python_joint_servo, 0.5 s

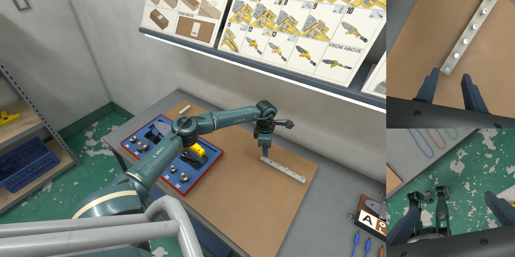R joints -16 135 41 95 -44 100 -148, 382 -292 1159, 0 0 -100, 0 -100 0, 110. L joints 93 33 -93 46 -79 80 -35, 648 290 894, 14 -17 -97, -75 -66 1, 38. Torso joints 309. Base. Camera 152 -43 1561, 30 64 -71, 89 -46 -4
right.servo_j([-0.272, 2.364, 0.710, 1.665, -0.774, 1.742, -2.576])
right.gripper.move(0.110)
left.servo_j([1.616, 0.568, -1.625, 0.810, -1.385, 1.395, -0.613])
left.gripper.move(0.038)
torso.move(0.309)
base.move(0.000, 0.000, 0.000)

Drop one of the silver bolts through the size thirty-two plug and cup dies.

left.servo_j([1.588, 0.527, -1.626, 0.746, -1.392, 1.366, -0.635])
